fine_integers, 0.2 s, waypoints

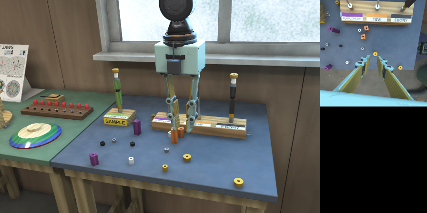R 715 7 136, -1 -1 -100, -99 13 1, 30. Base. Camera 562 721 515, 27 -87 -41, -96 -28 -5
71538,672,13586,20651,-23446,-9,3004,0,0,0

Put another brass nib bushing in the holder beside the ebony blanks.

75832,7129,9504,21952,-22430,-70,3004,-18,2,1
